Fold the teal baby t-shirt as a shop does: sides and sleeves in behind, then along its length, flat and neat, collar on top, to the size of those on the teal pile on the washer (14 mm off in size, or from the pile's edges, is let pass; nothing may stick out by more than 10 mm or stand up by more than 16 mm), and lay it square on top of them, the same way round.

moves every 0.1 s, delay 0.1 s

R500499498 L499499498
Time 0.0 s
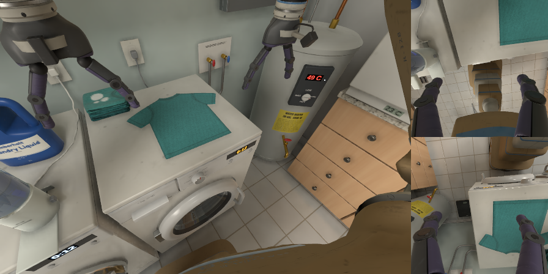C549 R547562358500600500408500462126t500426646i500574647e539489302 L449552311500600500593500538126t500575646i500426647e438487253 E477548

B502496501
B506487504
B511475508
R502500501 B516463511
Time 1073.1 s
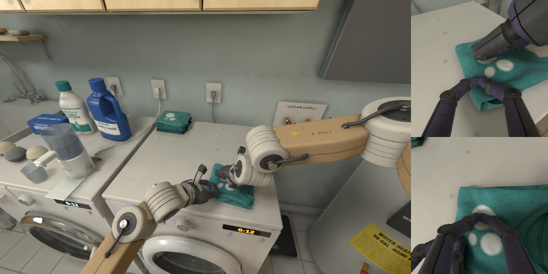C537 R520619349485579559594531482000t500495646i500505646e578539303 L508620341551559563577501436000t500505645i500494647e439611256 E497536

R500490499499500499500 L500491499
R500484500498500499500 L500485499
R500487500498500499500 L500488499e502496507
L500495499e492496511
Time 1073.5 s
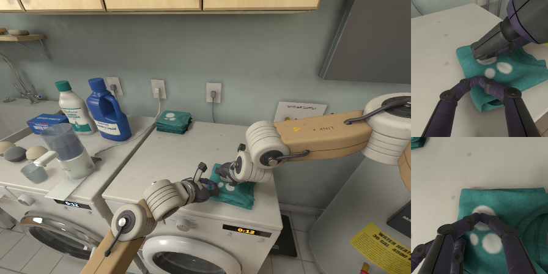C537 R520616349486580558594530482000t500495646i500505646e578537303 L508617341551559563577501436000t500505645i500494647e441611256 E497536

R499496500t500518490i500472483 L500497499e490496512
R499492501498501499500t500511493i500481489 L500493499e498496508
R501488502497501498500t500500498i500496497 L501489498
R502490502496501498500t500490500i500509500 L503490498
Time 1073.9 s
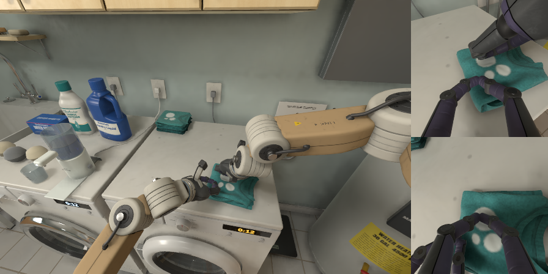C537 R520614350487582556594528480000t500494645i500505646e577534303 L508615341551559563577501436000t500505645i500494647e439609260 E497536

R503493504494501497500t500493501i500508501 L505494498500499500500
R506496506493500497500t500491501i500511501 L509497498t500485492i500523487
R510498508492501496500t500494500i500508500 L512498498500498500500t500492496i500514493
R514498510492501496500t500495500i500506500 L517499497t500499499i500504498
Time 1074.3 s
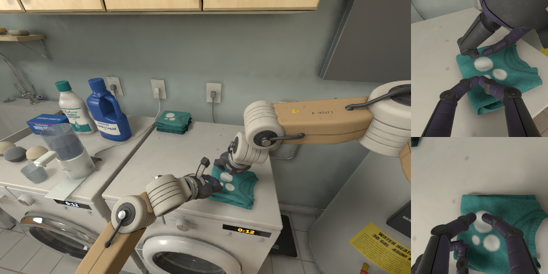C537 R522612353491587549595522477014t500484646i500514647e576532303 L511613340550559564578501437000t500505645i500494647e440608262 E497536

R516498511492501496500t500496500i500505500 L519499496501498500500i500503498
R519498512492501495500 L522499496t500498498
R520499512492501495500t500497500i500504500 L523498497501498500500t500498498
R519499512492501496500 L523498497
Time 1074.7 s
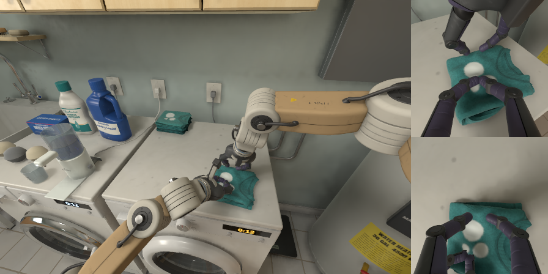C537 R529612357497592539595515474023t500479646i500520647e574532303 L518613339548559565579502439000t500507646i500493646e439606265 E497536

R518498511492501496500t500497500i500504500 L521498497500498499500t500498499
R516498509492501495500 L518498497500498499500
R513498508492501496500t500497500i500503500 L515499497i500503499
R508500505494501497500 L510499498501499500500
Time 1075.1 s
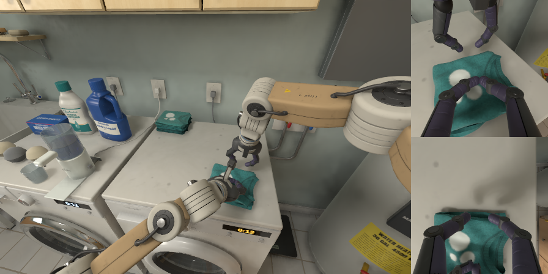C537 R537612362503596526596505472031t500476646i500524647e566532303 L528613338547558567581502442000t500507645i500494646e444601270 E497536

R505500503496501497500i500501500 L507500499
R503503501 L504502500
R502506501 L503506499e501498503
R503510500 L503509499e500498502
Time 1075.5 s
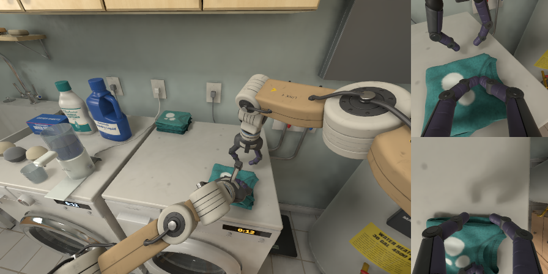C537 R539613364506598521596500470034t500474646i500525647e560535302 L531614338546558567582502442000t500507645i500494646e445600271 E497536

R502513500 L502511500500500500500e500499501
R501514499 L501512500
R501513498 L500511499
R501507498 L500506499t500497499i500504498
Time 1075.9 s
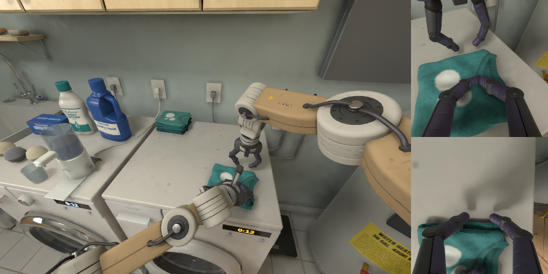C537 R540619364506598521596500470034t500474646i500525647e559538303 L532619339546558567582502443000t500507645i500494646e444600271 E497536

L500501498t500490496i500515493
Lt500483491i500524486
Lt500481490i500527484
L499499499
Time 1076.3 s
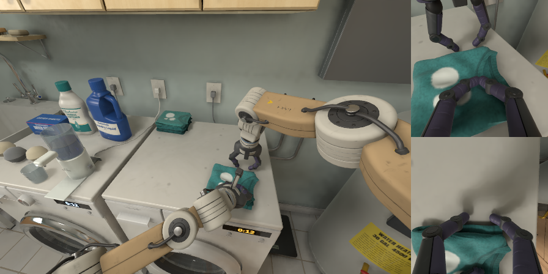C537 R540621365506598521596500470034t500474646i500525647e559539303 L532620339546558567582502442000t500505645i500495646e444600271 E497536

hold
R500498497
R500498496
Lt500482491i500528484
hold
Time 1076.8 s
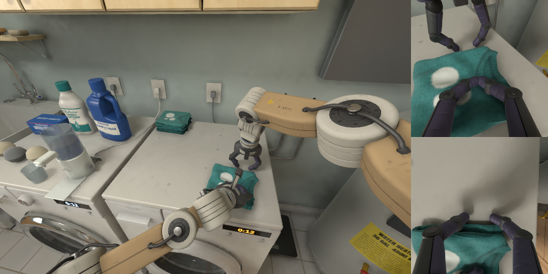C537 R540621364507598521596500470034t500474646i500525647e560539303 L532620339546558567582502442000t500505645i500494646e444600271 E497536

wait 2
R499500496 L500500499
R498501493
R498500492 L500500499
R499499493
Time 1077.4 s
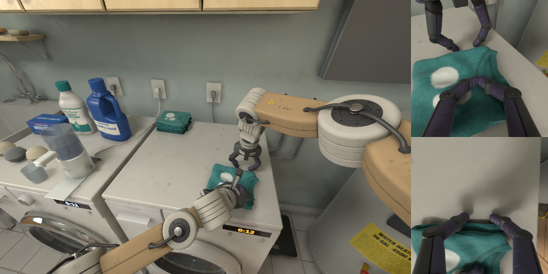C537 R540621363506598521596500470034t500474646i500525647e561539303 L532621339546558567582502442000t500505645i500494646e444600271 E497536

R499498494
R499497494
R498497493
R498497493
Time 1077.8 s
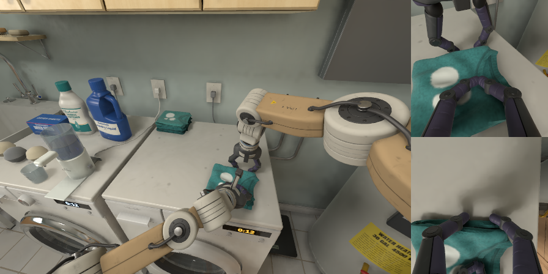C537 R539621361506597521595500470034t500474646i500525647e563537303 L532621339546558567582502442000t500505645i500494646e444600271 E497536

R499497494
R499497495
R499498495
R499498494
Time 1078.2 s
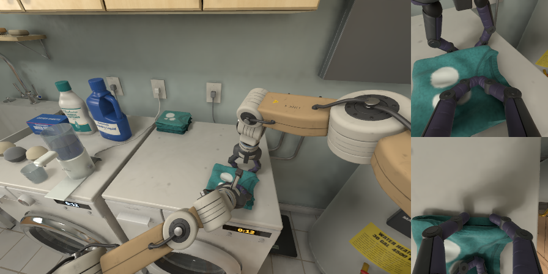C537 R539620360506597521596500470034t500474646i500525647e565537303 L532621339546558567582502442000t500505645i500494646e444600271 E497536

hold
hold
hold
R500499500499500500500
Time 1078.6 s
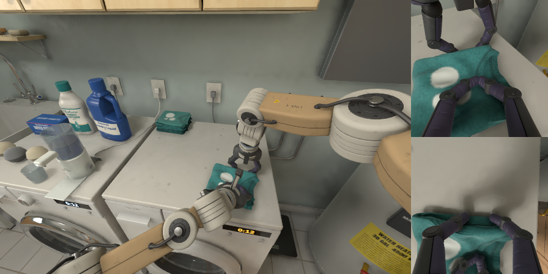C537 R538620359506598521595500470034t500474646i500525647e565536303 L532621339546558567582502442000t500505645i500494646e444600271 E497536

R501498502
R501498504
R502497505
R502496505
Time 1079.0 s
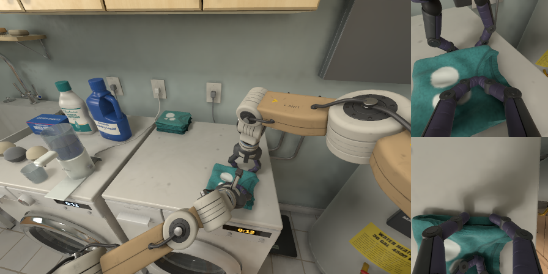C537 R539620360506598520595500470034t500474646i500525647e563537303 L532621339546558567582502442000t500505645i500494646e444600271 E497536

R502494505
R502491504
R501489503
R501492501
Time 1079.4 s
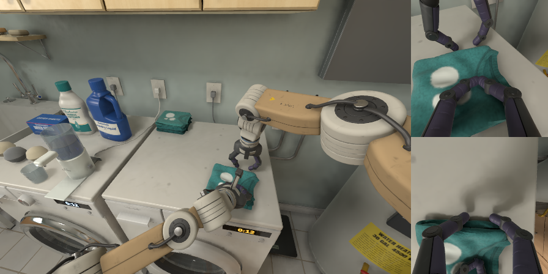C537 R540618363506598520596500470034t500474646i500525647e561537303 L532621339546558567582502442000t500505645i500494646e444600271 E497536

hold
hold
hold
R497496496502500499500t500502499i500496499 L499493499
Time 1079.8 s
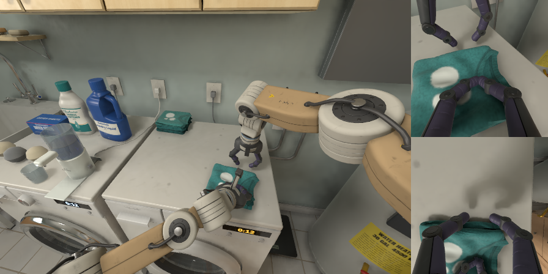C537 R540617364506598520596500470034t500474646i500525647e559536303 L532621339546558567582502442000t500505645i500494646e444600271 E497536

R495493494504500499500t500507498i500490497 L498487498
R494491494506500498500t500502500i500496499 L497484497
R493491494506500498500t500507498i500490497 L497485496
R492492494505500498500t500499501i500501501 L496488496t500482490
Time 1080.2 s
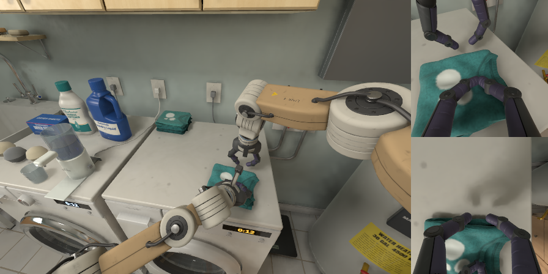C537 R538614363508596526595500470024t500478645i500519645e562534303 L531616338546558567582502442000t500504645i500494646e444600271 E497536

R493493493505500499500t500504499i500493499 L494490495501502499500
R493494493505500499500t500501502i500501503 L491491494502503498500
R493495493506500498500t500502501i500499502 L489492492502504498500
R493496493505500498500t500502501i500498501 L486493491502504498500
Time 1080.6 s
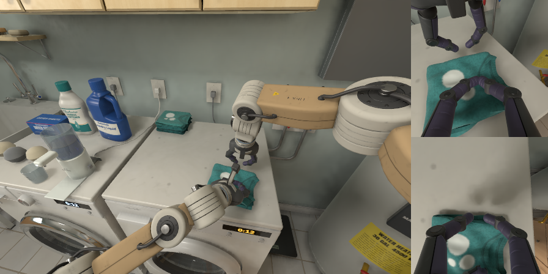C537 R535612361510594533596500470017t500482645i500515646e565532302 L528613336549556567580501440000t500504645i500494646e442602270 E497536

R493497493505500499500t500504500i500495500 L484494489502505498500t500485492i500524486e485511488
R493498493506500498500t500504500i500495500 L482495488502505498500t500491495i500515492
R493499493507500498500t500504500i500496500 L482495488502504497500t500498499i500505498
R493499493506500498500t500504500i500495500 L482496489502504497500t500499499i500503498
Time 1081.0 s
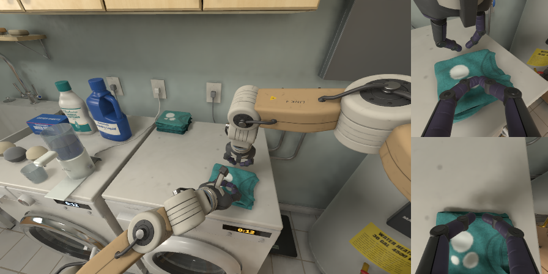C537 R532611359513590542596500470008t500486646i500511647e565531302 L521610332556552565575500434000t500506645i500494647e435608263 E497536

R493499493506500498500t500504500i500495500 L483497490502505498500t500499499
R492500492507500498500t500504500i500495500e492497498 L483499490502505498500
R493500492507500498500t500504500i500496500e490497498 L483500490502505498500
R493500492507500498500t500504500e489498498 L484500491502505497500
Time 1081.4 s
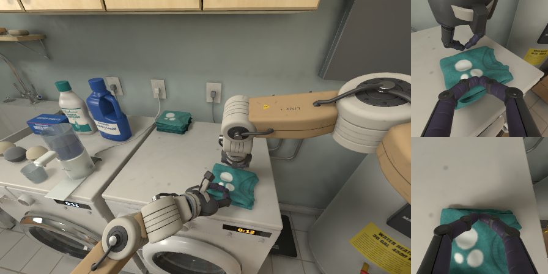C537 R529612357515585550596500470000t500491646i500506647e563530302 L515610328561549562571500430000t500507645i500493646e432611258 E497536

R493501492507500498500t500502499i500496498e486499498 L484501492502505497500
R493502491506500498500t500503498i500493497e485498497 L484502492502505497500
R494502491506500498500t500503498e483500497 L483502492502505498500
R493502491507500498500e482500496 L483503492503505498500
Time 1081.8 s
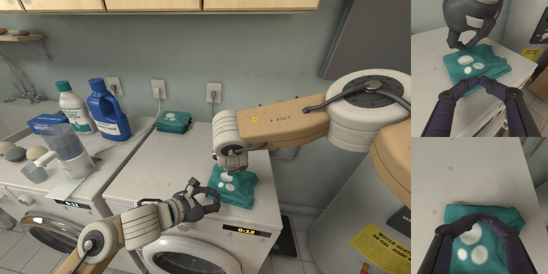C537 R527613354518580557596500470000t500492646i500505647e558529301 L508611325567544559566499425000t500507645i500493646e425613253 E497536

R493502492507500498500e484501496 L484503493503505498500
R496501494 L490502495
L497500498500502499500
Li500503499
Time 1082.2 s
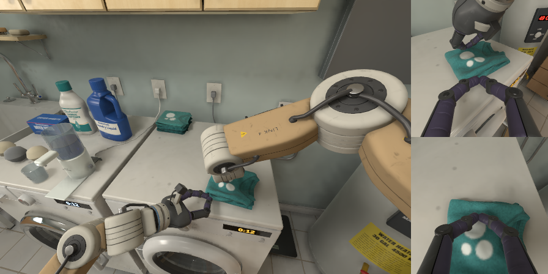C537 R524613352520575563596500470000t500492646i500505647e552529300 L503612323571541557562500422000t500507645i500493646e417613250 E497536

L501499499500500500500
R501499499t500503499i500495498
hold
hold
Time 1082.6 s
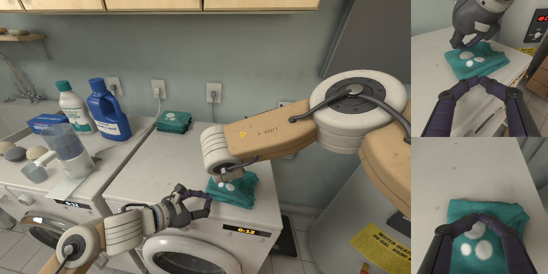C537 R524614352520575563595500470000t500492646i500505647e552529300 L503612323571541557562500422000t500507645i500493646e417613250 E497536

hold
R501499500 L502499500
R502499500
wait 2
Rt500502499i500496498
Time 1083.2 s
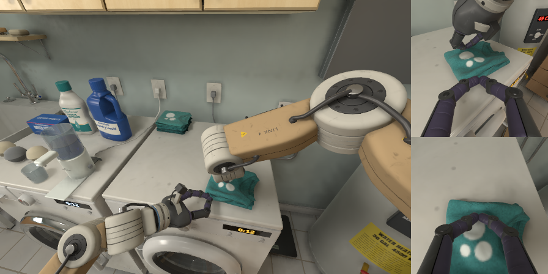C537 R525614352520575563595500470000t500491646i500505646e552529300 L503612323571541557562500422000t500507645i500493646e417613250 E497536

hold
R500500499 L499498497
R501503499 L496498493
R501505499 L493498489
R501506499 L492498488
R501506499 L493498489
